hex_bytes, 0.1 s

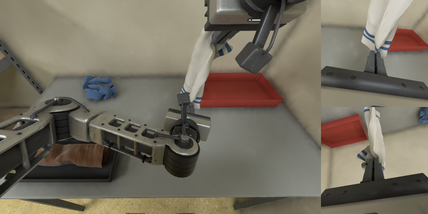R 122 117 296, -1 71 71, -100 0 -2, 2. L 94 335 289, 26 38 89, 96 0 -29, 3. Base. Head 0 49. Camera 487, 0 75 66, 100 0 0

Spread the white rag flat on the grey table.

8097D77F98147FF818FFF80682B80A7E380180CF6380080080B800800
